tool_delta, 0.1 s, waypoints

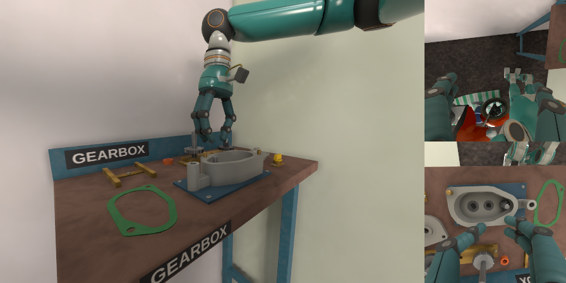R 8 49 381, -2 99 -12, -72 -10 -69, 30, tips 0 -24 145, 12 23 147, -12 23 147. L -425 -198 -54, 0 100 0, 82 0 57, 126, tips 0 75 145, 12 -74 147, -12 -74 147. Base. Head -34 10. Camera 146, 0 17 99, 100 0 0

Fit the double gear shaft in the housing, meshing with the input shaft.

R455433477500501499501t500500500i500500499m500500500 L501500500
